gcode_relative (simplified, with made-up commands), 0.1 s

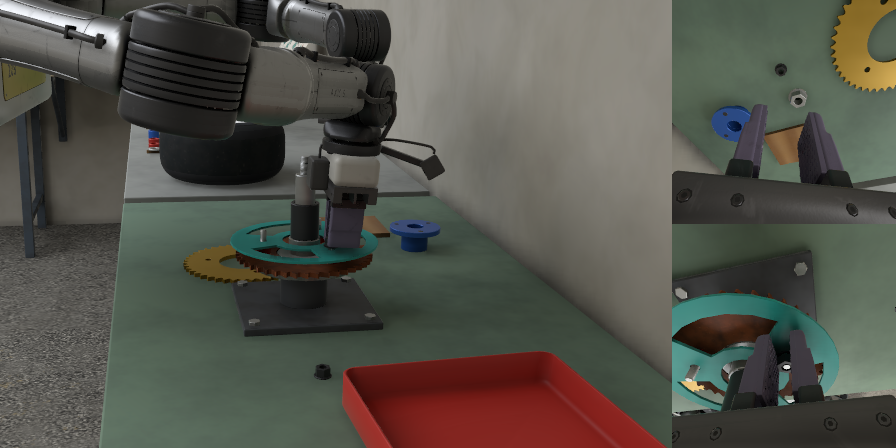R 502 -180 111, -7 -1 -100, 12 -99 0, 14. L 534 45 161, 0 0 -100, -92 38 0, 30. Base. Camera 419 -1238 418, 7 96 -27, 100 -6 3

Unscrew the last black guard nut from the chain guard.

T1 G91 G1 X0.0 Y0.0 Z0.0 A0.0 B0.0 C0.0 S29.0
